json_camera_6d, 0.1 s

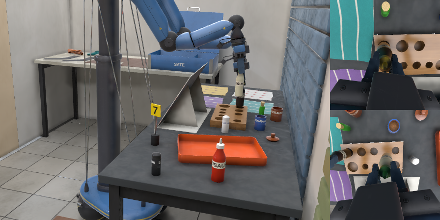R 365 -190 1679, 17 95 27, -11 29 -95, 25. L 417 -141 1896, 15 97 20, -43 24 -87, 25. Base. Camera 568, 4 -96 -29
{"right": {"position": [0.365, -0.190, 1.679], "rotation": [0.980, -0.131, -0.151, -0.108, 0.287, -0.952], "gripper": 0.025}, "left": {"position": [0.417, -0.141, 1.896], "rotation": [0.891, -0.041, -0.451, -0.429, 0.244, -0.870], "gripper": 0.025}, "base": [0.000, 0.000, 0.000]}

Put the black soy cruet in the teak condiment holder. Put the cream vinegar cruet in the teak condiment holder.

{"right": {"position": [0.365, -0.191, 1.679], "rotation": [0.980, -0.132, -0.151, -0.108, 0.287, -0.952], "gripper": 0.019}, "left": {"position": [0.416, -0.137, 1.897], "rotation": [0.892, -0.043, -0.450, -0.428, 0.245, -0.870], "gripper": 0.020}, "base": [0.000, 0.000, 0.000]}
